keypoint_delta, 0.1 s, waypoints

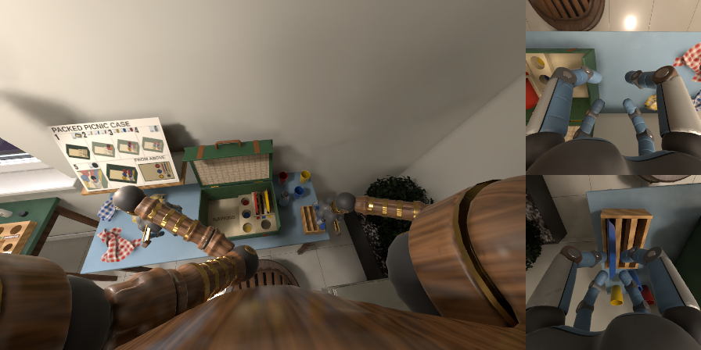R 326 931 335, -2 98 17, -75 -13 64, 39, tips 0 -29 179, 29 0 179, 0 29 179, -30 0 179. L -421 785 233, 0 100 0, -61 -1 -79, 65, tips 0 42 179, 42 0 179, 0 -42 179, -42 0 179. Base. Camera 1083, 0 84 54, 100 0 0

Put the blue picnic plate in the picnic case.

R500506501504501496497500502t500500500i500500500r500500500 L500500500497500496502500503t500500500i500500500m500500500r500500500 B500500500
